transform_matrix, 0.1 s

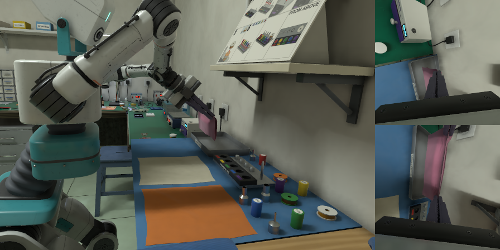R 553 -13 158, 76 -9 -64, 64 -7 77, 2. L 576 181 158, 76 -9 -65, 64 -8 76, 2. Base. Camera 132 -877 326, 35 91 -21, 94 -34 4
right matrix: 0.120 0.639 0.760 0.553 0.993 -0.074 -0.095 -0.013 -0.004 0.766 -0.643 0.158; gripper: 0.002
left matrix: 0.115 0.641 0.759 0.576 0.993 -0.076 -0.087 0.181 0.002 0.764 -0.646 0.158; gripper: 0.002
base: 0.000 0.000 0.000

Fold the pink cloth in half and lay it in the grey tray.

right matrix: 0.121 0.586 0.801 0.583 0.993 -0.068 -0.100 -0.016 -0.004 0.807 -0.590 0.155
left matrix: 0.114 0.586 0.802 0.605 0.993 -0.069 -0.092 0.178 0.002 0.807 -0.590 0.155
